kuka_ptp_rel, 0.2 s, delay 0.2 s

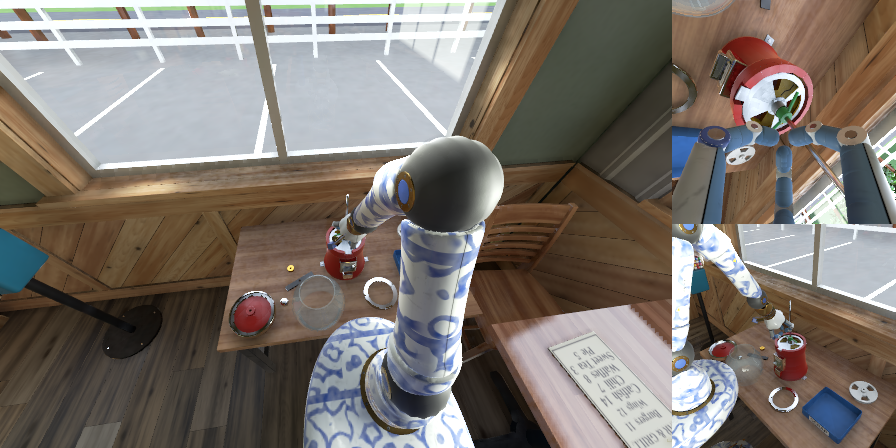R joints -4 15 1 134 -7 -1 7, 515 38 265, 53 5 -84, 84 6 54, 13, tips 0 -15 133, 12 7 133, -12 7 132. Torso joints 581. Base. Head -7 49. Camera 18 142 882, 66 -8 -75, -12 -99 0

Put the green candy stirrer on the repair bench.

PTP_REL {A1 -0.11, A2 0.26, A3 -0.16, A4 -0.08, A5 0.02, A6 -0.23, A7 -0.07}
GRIP(12.7)
